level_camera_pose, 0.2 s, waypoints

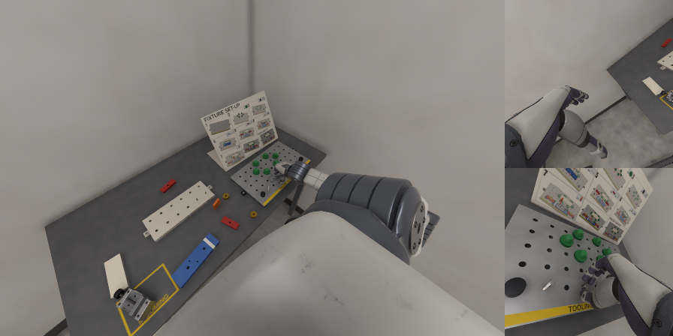R 135 686 502, 0 100 6, -28 -6 96, 16, tips 15 32 124, 24 63 125, 6 63 125, -10 41 66, -21 39 59. L -561 238 -238, 0 100 0, 71 0 -71, 96, tips 15 12 123, 21 -106 124, 4 -106 125, -13 -107 122, -28 -104 102. Base. Head -45 50. Camera 722, 0 77 64, 100 0 0
R534671376500600506472494596016t500500500i500500500m500500500r500500500l500500500 L360559191500600500571500429096t500500500i500500500m500500500r500500500l500500500 B500500500 E500500

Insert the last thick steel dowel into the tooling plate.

R534667375500600507472494596016 E501500
